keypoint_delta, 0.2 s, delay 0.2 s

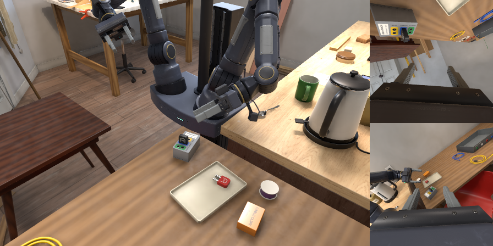R -208 326 884, 47 35 -81, -87 35 -35, 57. L 44 455 653, -88 42 -23, 3 -43 -90, 80. Camera 641, 0 60 80, 100 0 0

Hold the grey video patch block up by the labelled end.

R516512467498501498498503501 L458507488491515522538545499
